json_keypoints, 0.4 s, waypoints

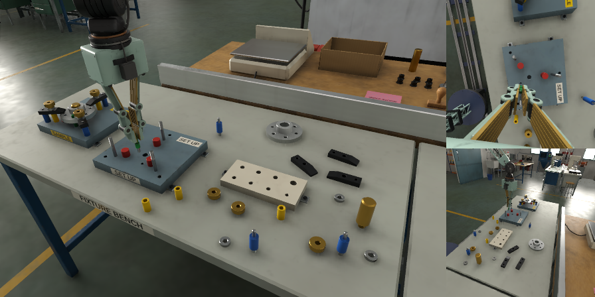R 769 380 137, -1 0 -100, 96 -26 -1, 8. Base. Camera 288 -204 579, 69 43 -58, 50 -86 -5
{"arm": {"points": [770.0, 380.0, 257.1, 755.6, 383.3, 137.2, 782.6, 375.9, 137.0]}, "base": [0.0, 0.0, 0.000]}

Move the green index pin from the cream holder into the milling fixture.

{"arm": {"points": [768.9, 377.8, 224.8, 758.9, 380.9, 104.8, 778.2, 375.7, 104.7]}, "base": [0.1, 0.2, 0.000]}
